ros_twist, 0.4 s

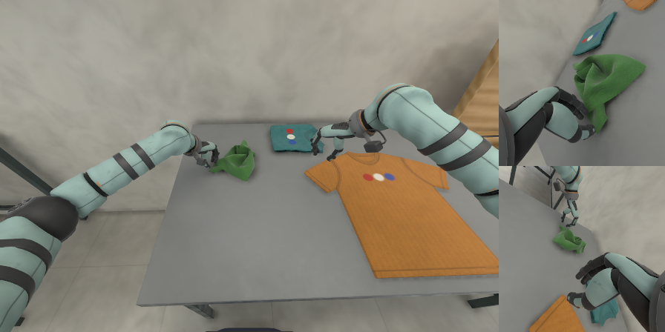R 567 -207 152, 1 0 -100, 66 75 0, 26, tips 13 20 104, 18 59 106, 3 59 105. L 648 137 33, 0 0 -100, -88 48 0, 20, tips 13 -24 104, 18 -56 104, 3 -56 106. Base. Head 0 35. Camera 184 0 507, 69 0 -72, 0 -100 0

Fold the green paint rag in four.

right_twist: {linear: {x: 0.000, y: 0.000, z: 0.000}, angular: {x: 0.00, y: 0.00, z: 0.00}}
right_gripper: {position: 0.027}
right_thumb: {thumb_x: 0.000, thumb_y: 0.000, thumb_z: 0.000}
right_index: {index_x: 0.000, index_y: 0.000, index_z: 0.000}
right_middle: {middle_x: 0.000, middle_y: 0.000, middle_z: 0.000}
left_twist: {linear: {x: 0.003, y: 0.000, z: -0.037}, angular: {x: -0.01, y: 0.01, z: -0.10}}
left_gripper: {position: 0.021}
left_thumb: {thumb_x: 0.000, thumb_y: 0.000, thumb_z: 0.000}
left_index: {index_x: 0.000, index_y: 0.000, index_z: 0.000}
left_middle: {middle_x: 0.000, middle_y: 0.000, middle_z: -0.003}
cmd_vel: {linear: {x: 0.000, y: 0.000}, angular: {z: 0.000}}
head: {pan: 0.00, tilt: 0.00}
